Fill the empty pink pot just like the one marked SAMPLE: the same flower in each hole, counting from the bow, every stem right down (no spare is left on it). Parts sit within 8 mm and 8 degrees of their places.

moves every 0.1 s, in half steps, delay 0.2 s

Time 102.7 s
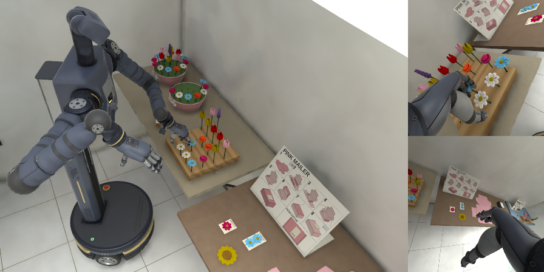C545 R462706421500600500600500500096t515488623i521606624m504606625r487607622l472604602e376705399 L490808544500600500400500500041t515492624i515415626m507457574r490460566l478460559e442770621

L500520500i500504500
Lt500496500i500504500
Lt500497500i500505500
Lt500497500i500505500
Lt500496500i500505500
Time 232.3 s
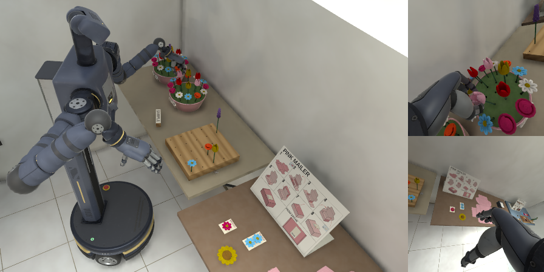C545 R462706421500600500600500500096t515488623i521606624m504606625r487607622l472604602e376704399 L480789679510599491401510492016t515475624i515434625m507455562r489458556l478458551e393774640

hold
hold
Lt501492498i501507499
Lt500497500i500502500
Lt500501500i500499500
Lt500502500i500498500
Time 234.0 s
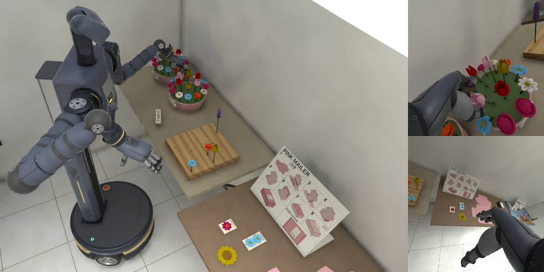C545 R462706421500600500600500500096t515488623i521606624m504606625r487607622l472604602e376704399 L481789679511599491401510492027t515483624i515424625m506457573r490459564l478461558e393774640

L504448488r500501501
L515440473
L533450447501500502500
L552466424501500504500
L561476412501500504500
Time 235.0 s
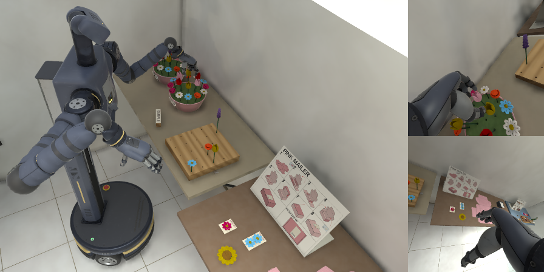C545 R462706421500600500600500500096t515488623i521606624m504606625r487607622l472604602e376705399 L501771648507600494401506491028t515483624i515424625m506457574r490460566l479461560e411772641

L562492412503500503500e568496472
L562494412
L562496410501500502500
L560496411503500503500
L561498412503500503500
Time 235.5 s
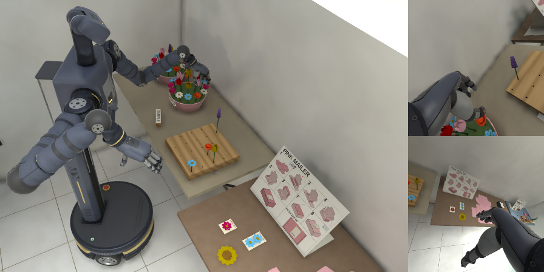C545 R462706421500600500600500500096t515488623i521606624m504606625r487607622l472604602e376705399 L518769623503600496400503491028t515483624i515424625m506457574r490460566l479461560e431771632

L562500412
L562504410503500501500
L559510413503500503500
L549522427
L536534448
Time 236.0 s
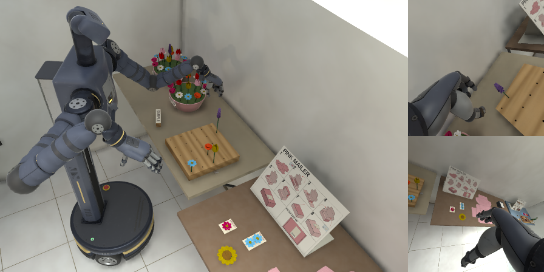C545 R462706420500600500600500500096t515488623i521606624m504606625r487607622l472604602e376705399 L536770598500600500400500491028t515483624i515424625m506457574r490460566l479461560e448766617

L518540474
L504538494
L499524503500500500500
hold
hold
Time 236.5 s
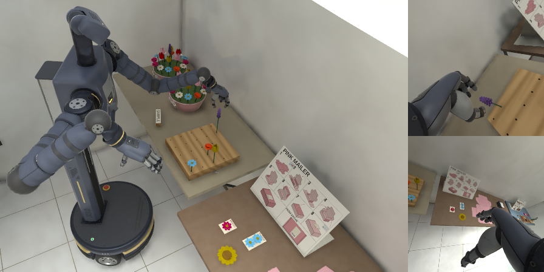C545 R462706421500600500600500500096t515488623i521606624m504606625r487607622l472604602e376705399 L541779591500600500400500491028t515483624i515424625m506457574r490460566l479461560e449768612

hold
hold
hold
hold
hold
L502518499t500495500i500505500
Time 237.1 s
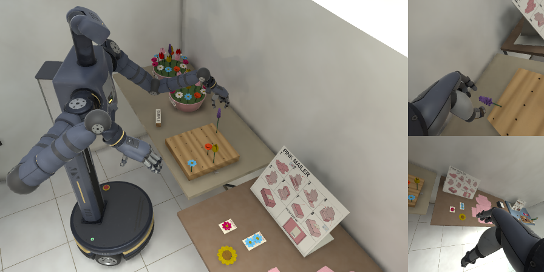C545 R462706421500600500600500500096t515488623i521606624m504606625r487607622l472604602e376705399 L541779591500600500400500491028t515483624i515424625m506457574r490460566l479461560e449768612

L502534499
L499536498t500495500i500505500
L500528500t500496500i500505500
L500514500t500496500i500505500
Lt500496500i500505500
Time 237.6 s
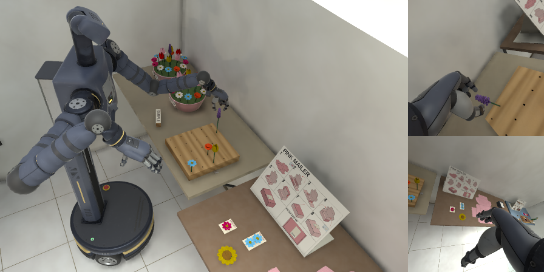C545 R462706420500600500600500500096t515488623i521606624m504606625r487607622l472604602e376705399 L541786591500600500400500491020t515478624i515429625m506457574r490460566l479461560e447770612

Lt500496500i500505500
Lt500496500i500505500
L500500500t500495500i501506500
Lt500495500i501506500
Lt500496500i501506500
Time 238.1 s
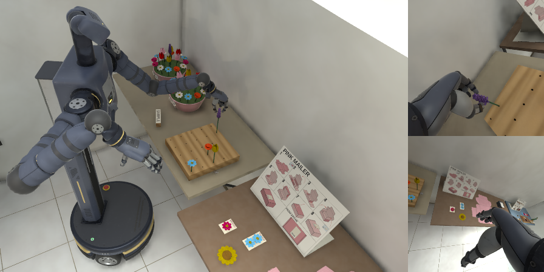C545 R462706420500600500600500500096t515488623i521606624m504606625r487607622l472604602e376705399 L541787591500600500400500491010t515472624i515436626m506457574r490460566l479461560e447770612

Lt500499499i500502499
L500498500t500495498i500506498m500500499r500500499l500500499
L500482500t501490497i501509497m500500497r500500497l500500497
L500464500t501488497i502511497l501500497
L500452500m500500497r500500497
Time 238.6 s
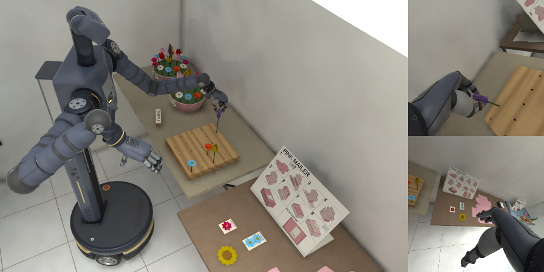C545 R462706421500600500600500500096t515488623i521606624m504606625r487607622l472604602e376705399 L541786591500600500400500491006t515469624i516440625m506457574r490460565l479461559e447770612

L498446505t501488497m500500497r500500497l501499497
L490442519i501511496m500500497
L479438536m500500497r500500497l500500498
L470434555m500500497r500499497l500500498
L462430568
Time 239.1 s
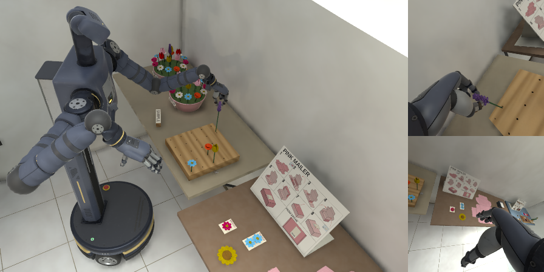C545 R462706420500600500600500500096t515488623i521606624m504606625r487607622l472604602e376705399 L539772594500600500400500491005t515468624i516441626m506456569r490460561l479460554e451765615

L458432574m500500497r500499498l500499498
L457436577
L455438579m500500497r500499498l500499499
L455440579
L455442579e485470561
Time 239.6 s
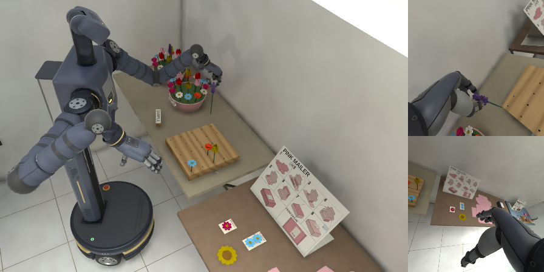C545 R462706421500600500600500500096t515488623i521606624m504606625r487607622l472604602e376705399 L528753613500600500400500491005t515468624i516441625m506456565r490459557l478460552e449760628

L454444582m500499499r500499499l500499499e470456584
L453446584e454446599
L451450585e442440600
L449454586e429436594
L448460588e419434585
